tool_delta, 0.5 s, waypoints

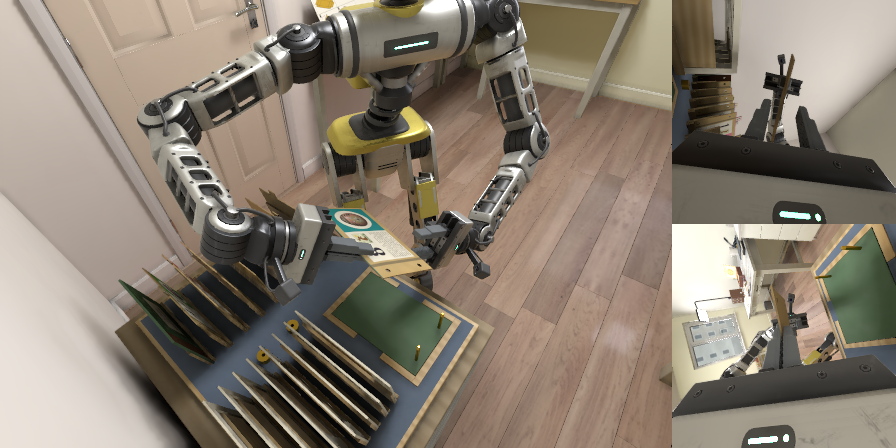R 12 423 353, 88 45 18, -39 88 -26, 2. L 108 488 418, -73 -47 -49, 39 -88 26, 36. Base. Camera 642, -5 71 70, 100 7 0

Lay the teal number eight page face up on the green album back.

R500500500500500500498 L501503532 B500500500
